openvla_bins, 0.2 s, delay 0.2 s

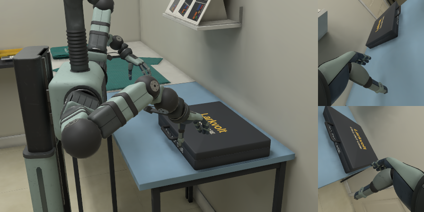R 100 96 1183, 12 88 47, 70 -41 58, 81, tips 12 -10 103, 18 87 105, 3 89 105, -10 90 102. L -96 -135 1830, 18 94 28, -87 2 49, 81, tips 12 10 103, 18 -89 104, 3 -90 105, -11 -90 103. Base. Camera 1484, -2 -93 -37

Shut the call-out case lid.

128 135 111 130 119 122 255 128 128 128 128 128 128 128 128 128 128 128 128 125 125 135 127 120 124 255 128 128 128 128 128 128 128 128 128 128 128 128 128 128 128
